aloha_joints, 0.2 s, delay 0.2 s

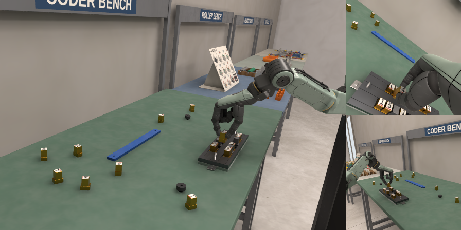R joints 18 5 108 -29 -84 45, 535 -239 951, 3 -5 -100, 39 -92 6, 3, tips 20 41 148, 21 72 149, 8 54 76, -14 52 67. Torso joints 765. Base. Camera 1328 419 1323, -62 -72 -31, -78 62 9
[0.308, 0.085, 1.881, -0.514, -1.473, 0.782, 0.03, 0.020, 0.041, 0.148, 0.021, 0.072, 0.149, 0.008, 0.054, 0.076, -0.014, 0.052, 0.067, 0.765, 0.000, 0.000, 0.000]

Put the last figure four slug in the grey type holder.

[0.483, 0.008, 1.951, -0.407, -1.375, 0.600, 0.00, 0.021, 0.056, 0.143, 0.023, 0.058, 0.144, 0.008, 0.053, 0.076, -0.014, 0.051, 0.067, 0.765, 0.000, 0.000, 0.000]
